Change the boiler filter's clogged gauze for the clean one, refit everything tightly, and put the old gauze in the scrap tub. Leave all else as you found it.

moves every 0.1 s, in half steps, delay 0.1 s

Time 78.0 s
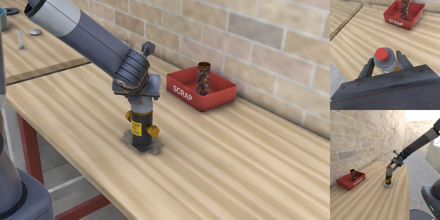C529 R490627497507567574600500491065e432525436

R498502501487482498500
R496504500477462496500
R496504500466438496500
R496502497457420492500
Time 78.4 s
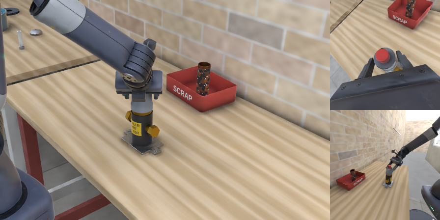C529 R490627497498573569600498505065e433525437

R499504494455410481500
R498504492461406474500
R498504492465404469500
R501502493473404467500
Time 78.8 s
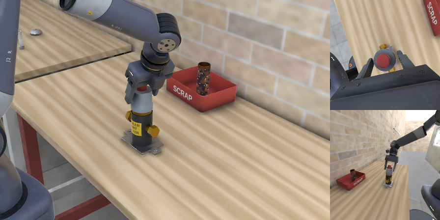C529 R490628496475591532576498565070e440529444

R503502494484402466500
R504502495491402466500
R503500496497404470500
R501500497500408475500
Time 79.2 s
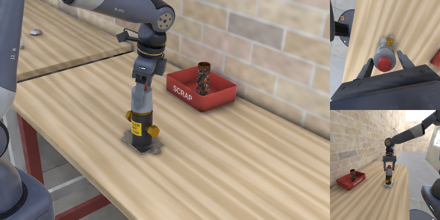C529 R491629495487599503512499599070e438529449

R501500497502428483500
R500500500501450490500
R502500499501474497500
R501500497502492499500
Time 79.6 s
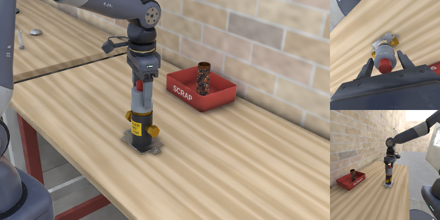C529 R491629495500600499458500591070e434528449

hold
R499498498
R500498500500500500460
R500498500500500500460
